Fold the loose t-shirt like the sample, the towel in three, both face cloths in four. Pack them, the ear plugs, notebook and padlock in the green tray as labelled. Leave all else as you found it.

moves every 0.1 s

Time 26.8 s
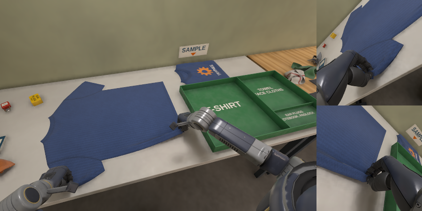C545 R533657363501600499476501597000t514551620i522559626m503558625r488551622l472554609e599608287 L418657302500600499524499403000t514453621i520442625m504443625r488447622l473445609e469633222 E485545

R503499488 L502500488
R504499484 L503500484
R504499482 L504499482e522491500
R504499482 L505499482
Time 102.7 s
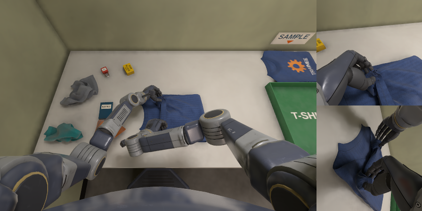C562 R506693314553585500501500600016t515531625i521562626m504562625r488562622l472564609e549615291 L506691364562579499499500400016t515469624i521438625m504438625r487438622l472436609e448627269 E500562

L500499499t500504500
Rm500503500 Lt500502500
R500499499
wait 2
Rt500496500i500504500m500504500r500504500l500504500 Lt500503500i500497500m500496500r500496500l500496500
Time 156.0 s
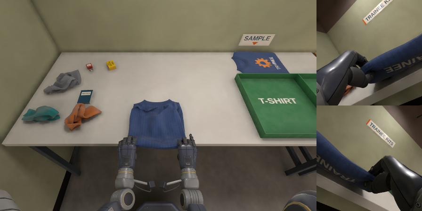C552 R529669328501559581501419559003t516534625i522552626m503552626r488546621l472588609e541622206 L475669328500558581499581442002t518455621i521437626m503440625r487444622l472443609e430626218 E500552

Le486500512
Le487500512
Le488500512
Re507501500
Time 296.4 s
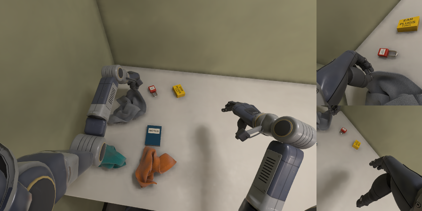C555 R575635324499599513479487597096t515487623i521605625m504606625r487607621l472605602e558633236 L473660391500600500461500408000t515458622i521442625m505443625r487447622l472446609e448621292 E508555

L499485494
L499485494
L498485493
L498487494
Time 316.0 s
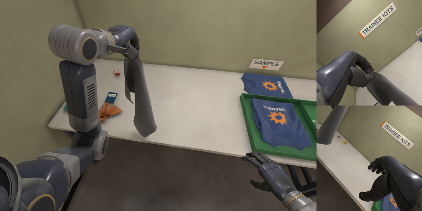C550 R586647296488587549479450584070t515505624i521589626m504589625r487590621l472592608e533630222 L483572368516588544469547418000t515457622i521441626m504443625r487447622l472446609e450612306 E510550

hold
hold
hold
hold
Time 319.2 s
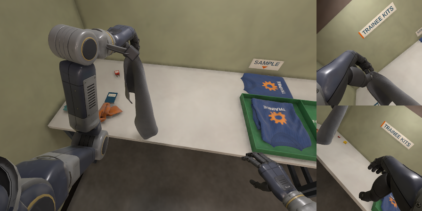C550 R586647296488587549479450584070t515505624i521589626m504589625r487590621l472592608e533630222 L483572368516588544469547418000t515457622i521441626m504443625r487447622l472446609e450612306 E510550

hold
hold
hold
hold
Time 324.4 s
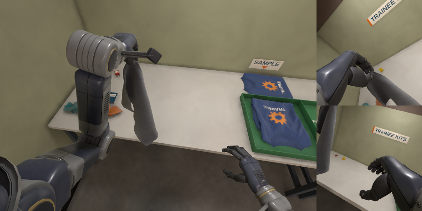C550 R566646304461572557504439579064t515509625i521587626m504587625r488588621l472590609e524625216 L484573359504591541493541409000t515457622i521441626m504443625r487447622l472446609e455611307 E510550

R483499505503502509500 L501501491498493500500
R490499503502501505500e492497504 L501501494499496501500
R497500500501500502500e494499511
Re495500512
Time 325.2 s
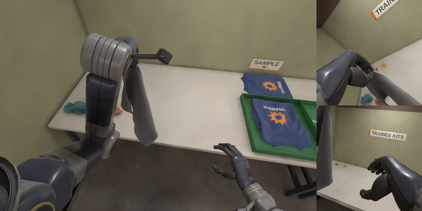C550 R558646307451562561516437576061t515510624i521586626m504585625r488586621l472588609e517622220 L484575355499592539503539408000t515457622i521441625m504443625r487447622l472446609e459610307 E510550

R483500505502501511500t500498500r500499500e490494502 L501503493498492500500e538507486
R483500506500500510500e494495499 L501505492498493500500e529506487
R483499506498499510500m500499500l500499500e495496499 L502505492498493500500e517504491
R482499505497498510500r500499500e494496503 L501505494499493500500e514503492
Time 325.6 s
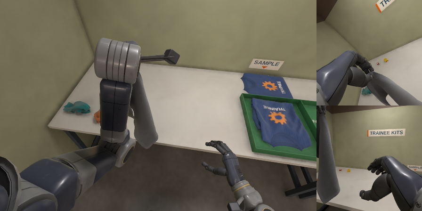C550 R550646311441554560525441577062t515509624i520585626m504585625r488586621l472587609e513619220 L485577353495593536513536408000t515457622i521441625m504443625r487447622l472446609e471612302 E510550

R483499506496498510500t500502500e495497503 L500505494499494500500e514504490
R483499506496498510500t500507500i500497500m500499500 L500506494499494500500e512504490
R483499505497498510500t500501500i501500500r500499500l500499500 L501506494499494500500e510504491
R483500505497499510500i501499500e494496504 L502507494499494500500e508504491
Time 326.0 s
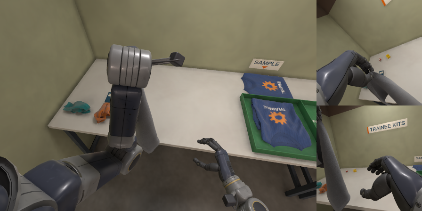C550 R542645313432547556531450581057t515512624i521584626m504584625r488585621l472586609e511618220 L485580351492594534522535409000t515457622i521441625m504443625r487447622l472446609e476614298 E510550

R483499505496499510500t500498500r500499500e493495505 L502508494498494500500e506505491
R483499506496498509500i500499500 L501509494498494500500e504505491
R483499506497498509500m500499500r500499500 L501510495499494499500e503506490
R484499505497498510500 L501510495499494499500e503506490
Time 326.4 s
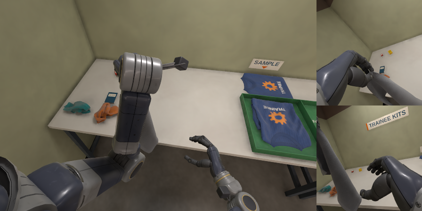C550 R534645316424540551536459584058t515511624i521583626m504583625r488584621l472586609e509617221 L485584349490595531530532410000t514457623i521442625m504443625r487447622l472446609e478617294 E510550

R484499504496498510500t500502500r500499500l500499500 L502510495499494500500t504478489e502505491
R483499505496499510500t500501500i500499500 L502511495499494500500e501506491
R484500505497499510500t500501500m500499500r500499500 L502512495498494500500e501506491
R484499505497498510500 L501512496498494500500e501505492
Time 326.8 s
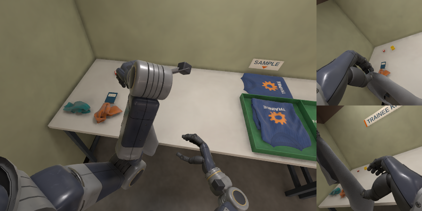C550 R527644319417530547539470587056t515512624i521583626m504583625r488583621l472585609e508616222 L486590347488595527539530413000t514457622i521442625m504443625r487447622l472446609e479619289 E510550

R483499504497498510500t500502500r500499500l500499500 L501512496499494499500e501505491
R484499504496498510500t500501500i500499500m500499500 L501513496499494499500e503506488
R485499504497499509500 L502513497499494500500e505505487
R489499503498499507500 L501510497499495500500e505503489
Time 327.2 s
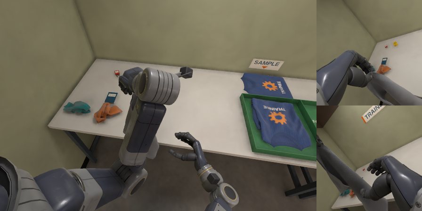C550 R520644321412520544540480589054t515513624i521582626m504582626r488582621l472584609e507615222 L487596346486596525547528416000t514457622i521442625m504443625r487447622l472446609e480621284 E510550

R492499501498499505500 L501506497499497500500e504502492
R496500500 L501502498
L500500499
hold
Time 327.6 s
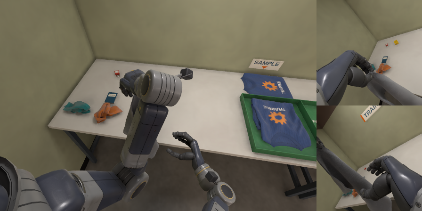C550 R518644322412518543540483590054t515513624i521582626m504582626r488582621l472584609e507614222 L487597346486596524548528417000t514457622i521442625m504443625r487447622l472446609e481622282 E510550

hold
hold
hold
hold
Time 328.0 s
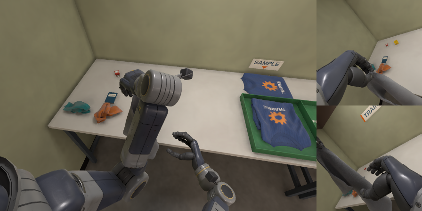C550 R518644322412518543540483590054t515513624i521582626m504582626r488582621l472584609e507614222 L487597346486596524548528417000t514457622i521442625m504443625r487447622l472446609e481622282 E510550

hold
hold
hold
hold
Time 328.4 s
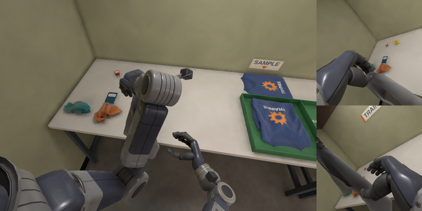C550 R518644322412518543540483590054t515513624i521582626m504582626r488582621l472584609e507614222 L487597346486596524548528417000t514457622i521442625m504443625r487447622l472446609e481622282 E510550

hold
hold
hold
hold
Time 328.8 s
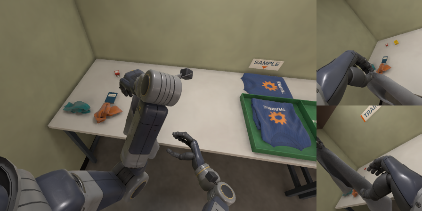C550 R518644322412518543540483590054t515513624i521582626m504582626r488582621l472584609e507614222 L487597346486596524548528417000t514457622i521442625m504443625r487447622l472446609e481622282 E510550

hold
hold
hold
hold
hold
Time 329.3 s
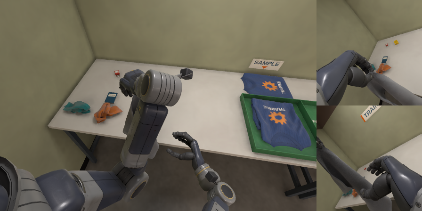C550 R518644322412518543540483590054t515513624i521582626m504582626r488582621l472584609e507614222 L487597346486596524548528417000t514457622i521442625m504443625r487447622l472446609e481622282 E510550

hold
hold
hold
hold
hold
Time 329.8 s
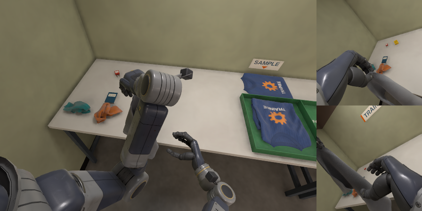C550 R518644322412518543540483590054t515513624i521582626m504582626r488582621l472584609e507614222 L487597346486596524548528417000t514457622i521442625m504443625r487447622l472446609e481622282 E510550

R495499499i500499500m500499500r500499500
R490499500499499500500i500500499r500498500l500498500
R484500502497499500500t500505500i500497500m500498500
R481500503496499500500t500502500m500498500r500498500l500498500e489491503
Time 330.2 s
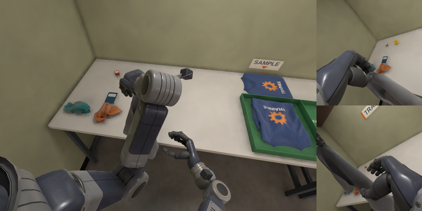C550 R513644323411519541539485591051t515515624i521580625m504580626r488581621l472582609e505613221 L487597346486596524548528417000t514457622i521442625m504443625r487447622l472446609e481622282 E510550

R479500503497499499500t500506499i500496500m500498499e488489504
R479500503497499499500t500501500i500498500m500498500r500498500l500498500e491491502
R479500503497498499500t500504500i500497500m500498500l500499500e490490504
R479500504496498499500t500500501i500499500m500498500r500497500l500498500e490490505
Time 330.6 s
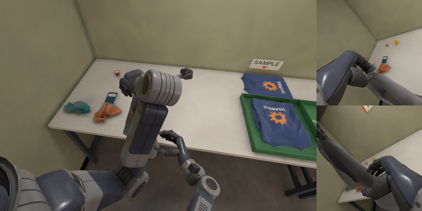C550 R504644325410522538537489592044t515518624i521576625m504578625r488579621l472580609e500608223 L487597346486596524548528417000t514457622i521442625m504443625r487447622l472446609e481622282 E510550

R479501504496499500500t500504500i500498500
R480501503497499500500t500499500i500499500l500498500
R479501503498499499500t500499500m500499500
R479502504498499499500t500499500m500498500r500499500
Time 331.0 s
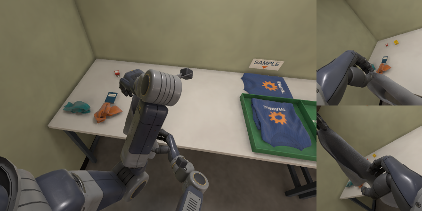C550 R494645327410524536535494593043t515518624i521575625m504576625r488577621l472578609e498605223 L487597346486596524548528417000t514457622i521442625m504443625r487447622l472446609e481622282 E510550

R480503505
R481504505499500500500m499500500r500499500l500499500
R480505505498500500500i500499500m500499500e494493506
R481505505t500501500m500501500r500499500
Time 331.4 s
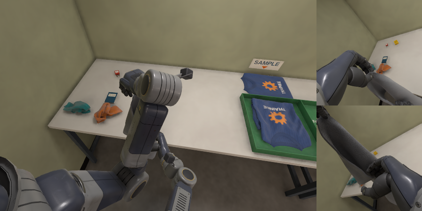C550 R485647330410525535535496594042t515518624i521575625m504575625r488576621l472577609e496603224 L487597346486596524548528417000t514457622i521442625m504443625r487447622l472446609e481622282 E510550

R485504504499500500500t500505499i500497500m500499500r500494500l500494500
R489502503t500501500i500499500r500499500l500499500
R495501501
R499500499i500501500
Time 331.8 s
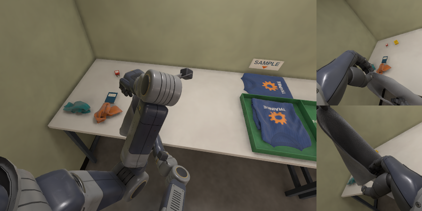C550 R481648331410525534535496594039t515520624i521573625m504574625r488574622l472576609e495602226 L487597346486596524548528417000t514457622i521442625m504443625r487447622l472446609e481622282 E510550

Rt500499500
hold
hold
hold
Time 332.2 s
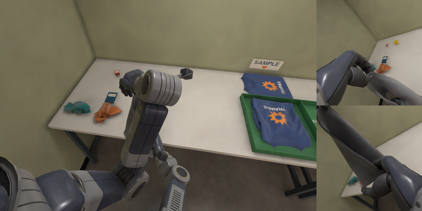C550 R481648331410525534535496594040t515519624i521574625m504574625r488574622l472576609e495602226 L487597346486596524548528417000t514457622i521442625m504443625r487447622l472446609e481622282 E510550

hold
R502500498
hold
hold
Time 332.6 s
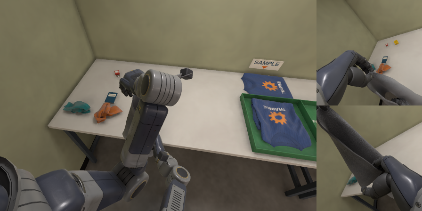C550 R482648331410525535535496594040t515519624i521574625m504574625r488574622l472576609e495602226 L487597346486596524548528417000t514457622i521442625m504443625r487447622l472446609e481622282 E510550

R500499499
hold
hold
hold
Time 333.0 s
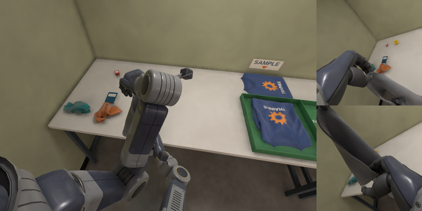C550 R482648331410525534535496594040t515519624i521574625m504574625r488574622l472576609e495602226 L487597346486596524548528417000t514457622i521442625m504443625r487447622l472446609e481622282 E510550

hold
hold
hold
Rt500503500i500499500r500495500l500495500
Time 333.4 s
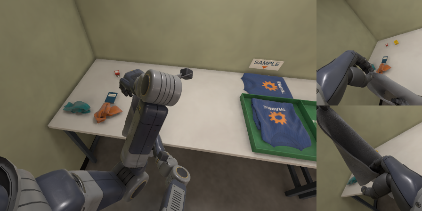C550 R482648331410525534535496594040t515519624i521574625m504574625r488574622l472576609e495602226 L487597346486596524548528417000t514457622i521442625m504443625r487447622l472446609e481622282 E510550

R501499500t501510498i500495499m500498499
Rt500505500i500495500m500496500r500495500l501495500
Rt500503500i500496500m500492500r500495500l501495500
R501500500t499501501i500497501m500496501r500495500
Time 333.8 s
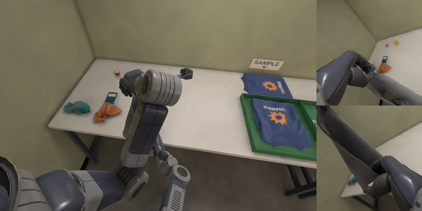C550 R482648331410525534535497594028t515526624i521569625m504569625r488567622l473569609e495602226 L487597346486596524548528417000t514457622i521442625m504443625r487447622l472446609e481622282 E510550

R502499500t500503500i500496500m500496500r500495500l500495500
Rt500503500i500495500m500495500r500495500l500495500
R501499499t500507500i500494500m500491500r500495500l500495500
R501500500t500503500i500495500m500495500r500495500l500495500
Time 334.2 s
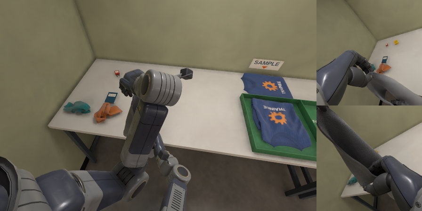C550 R482648332410526534535496594016t515531624i521563626m504561625r488561622l473563609e495602226 L487597346486596524548528417000t514457622i521442625m504443625r487447622l472446609e481622282 E510550

Rt500503500i500494500m500495500r500495500l500495500
R501499500t500504500i500494500m500495500r500495500l500494500
Ri500494500r500495500l500494500
R501499499t500504500i500494500m500495500r500495500l500494500
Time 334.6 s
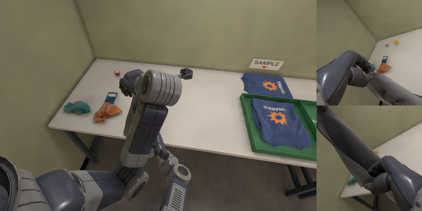C550 R482648332410525534535497594006t515535624i521556626m504556625r488555622l472556610e495602227 L487597346486596524548528417000t514457622i521442625m504443625r487447622l472446609e481622282 E510550

R501499499t500504500i500494500m500495500r500495500l500494500
Rt500504500i500494499m500495500r500495500l500494500
Rt500505500i500493498m500495500r500495500
Rt500507499m500494499
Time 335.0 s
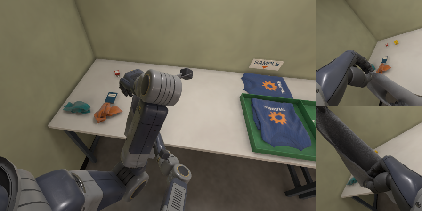C550 R483648332410525534535496594002t515535625i522552626m504552627r488548622l472549610e495603227 L487597346486596524548528417000t514457622i521442625m504443625r487447622l472446609e481622282 E510550

Rt500510497i499494498m500496498
Rt501521492i498487495m501493496
Rt503531486i497482492m501491495
Rt503532486i498481492
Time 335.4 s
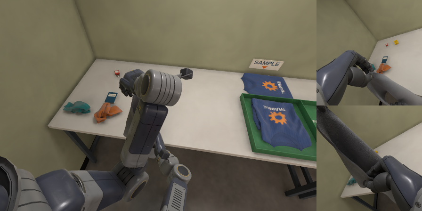C550 R483648332410525534535496594000t516537625i523550626m503551626r488547622l472549610e495603227 L487597346486596524548528417000t514457622i521442625m504443625r487447622l472446609e481622282 E510550

hold
Rm501492496
hold
hold
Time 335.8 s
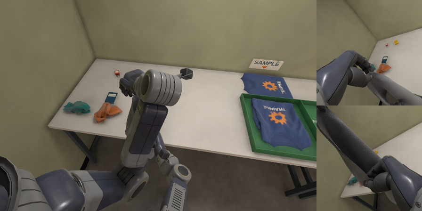C550 R483648332410525534535497594000t515537625i520550626m503549625r488547622l472549610e495603227 L487597346486596524548528417000t514457622i521442625m504443625r487447622l472446609e481622282 E510550

hold
hold
hold
hold
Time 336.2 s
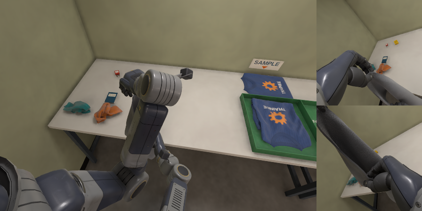C550 R483648332410525534535497594000t515537625i520550626m503549625r488547622l472549610e495602227 L487597346486596524548528417000t514457622i521442625m504443625r487447622l472446609e481622282 E510550

hold
hold
hold
hold
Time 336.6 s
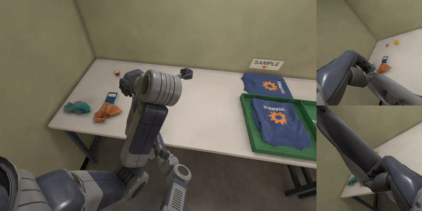C550 R483648332410525534535497594000t515537625i520550626m503549625r488547622l472549610e495602227 L487597346486596524548528417000t514457622i521442625m504443625r487447622l472446609e481622282 E510550

hold
hold
hold
hold
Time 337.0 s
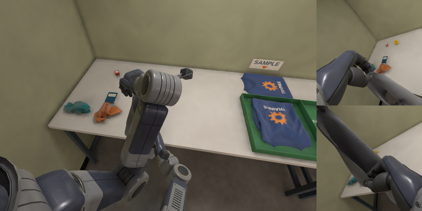C550 R483648332410525534535496594000t515537625i520550626m503549625r488547622l472549610e495603227 L487597346486596524548528417000t514457622i521442625m504443625r487447622l472446609e481622282 E510550

hold
hold
hold
hold
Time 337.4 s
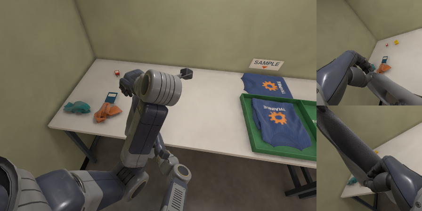C550 R483648332410525534535497594000t515537625i520550626m503549625r488547622l472549610e495603227 L487597346486596524548528417000t514457622i521442625m504443625r487447622l472446609e481622282 E510550

hold
hold
hold
hold
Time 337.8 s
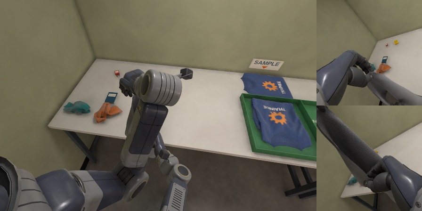C550 R483648332410525534535497594000t515537625i520550626m503549625r488547622l472549610e495603227 L487597346486596524548528417000t514457622i521442625m504443625r487447622l472446609e481622282 E510550

hold
hold
hold
hold
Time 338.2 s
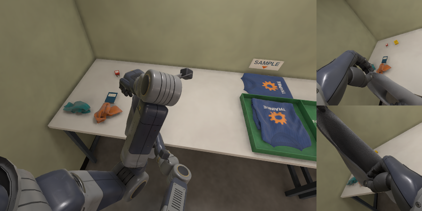C550 R483648332410525534535497594000t515537625i520550626m503549625r488547622l472549610e495603227 L487597346486596524548528417000t514457622i521442625m504443625r487447622l472446609e481622282 E510550

hold
hold
hold
hold
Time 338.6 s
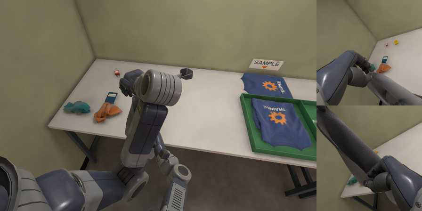C550 R483648332410525534535497594000t515537625i520550626m503549625r488547622l472549610e495603227 L487597346486596524548528417000t514457622i521442625m504443625r487447622l472446609e481622282 E510550

hold
hold
hold
hold
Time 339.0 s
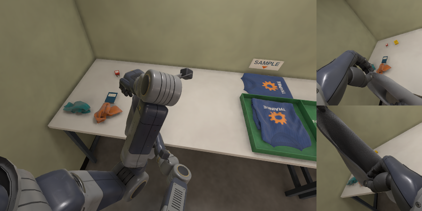C550 R483648332410525534535497594000t515537625i520550626m503549625r488547622l472549610e495603227 L487597346486596524548528417000t514457622i521442625m504443625r487447622l472446609e481622282 E510550

hold
hold
hold
hold
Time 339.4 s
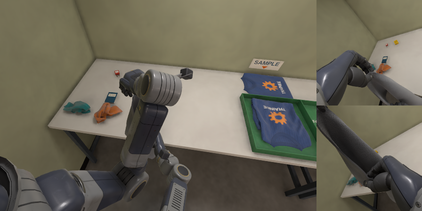C550 R483648332410525534535497594000t515537625i520550626m503549625r488547622l472549610e495603227 L487597346486596524548528417000t514457622i521442625m504443625r487447622l472446609e481622282 E510550

hold
hold
hold
hold
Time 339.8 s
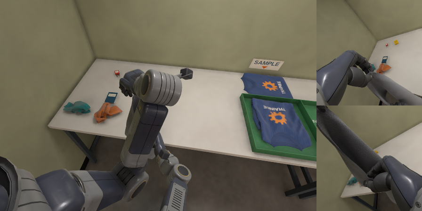C550 R483648332410525534535497594000t515537625i520550626m503549625r488547622l472549610e495603227 L487597346486596524548528417000t514457622i521442625m504443625r487447622l472446609e481622282 E510550

hold
hold
R503501498501501498500 L500500498500499499500
R506503497502501495500 L499502498500497499500e504500496
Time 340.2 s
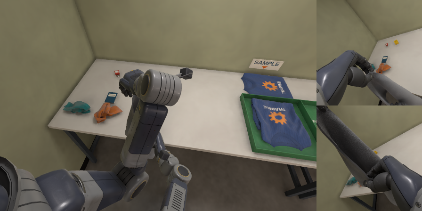C550 R483649332410527535535495593000t515537625i520550626m503549625r488547622l472549610e495603226 L487597346486596524549527417000t514457622i521442625m504443625r487447622l472446609e481622282 E510550

R509505497503502493500 L499505499499496499500e505500494
R511507497504503491500 L499506499498495499500e504501495
R512507497505503490500 L498507499499495499500e503501494
R512507497505502490500 L498508499499495499500e503502493
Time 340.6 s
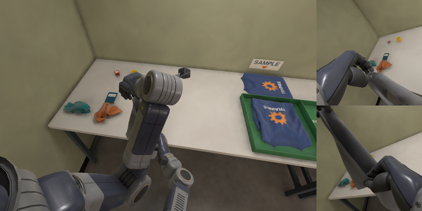C550 R488652332416537541537484591000t515537625i520550626m503549626r488547622l472549610e496604224 L486601346486597521555525420000t514457622i521442625m504443625r487447622l472446609e483622280 E510550

R512507498505502490500 L497509499499495499500e503501494
R511506498505503490500 L497509499499495499500e503501494
R511506498504503490500e497496501 L497510499498495499500e503501494
R511505498504503490500e496496503 L498510499498494499500l501501500e502501495
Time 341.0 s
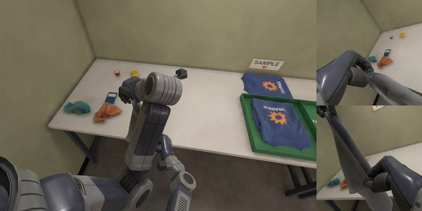C550 R493655331425546547538472588000t515537625i520550626m503549626r488547622l472549610e497604223 L484605346487598517562522425000t514457622i521442625m504443625r487447622l472446609e484623277 E510550

R511505498505503490500e499499501 L498511499499494499500e502501494
R511504499505503490500e498498502 L497511499499495498500e502502493
R511504499505503490500e498498503 L497512499499495498500e501502494
R511504499505502490500t503531486e500500501 L498512499499495499500e501501494
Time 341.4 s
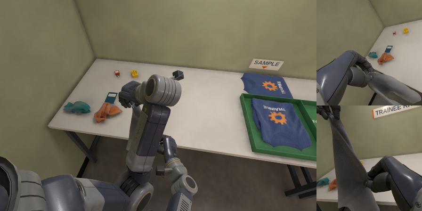C550 R499658331435554553536460584000t515537625i520551626m503549626r488547622l472549610e496603224 L483611346488598514569519430000t514457622i521442625m504443625r487447622l473447609e485624274 E510550

R510503499505502490500 L498513499499495499500e504500493
R511502499505503490500 L497513500498495499500e506500492
R511502499504503490500 L497513499498495499500e506499492
R511502499504503490500 L498513499499495499500e502500494
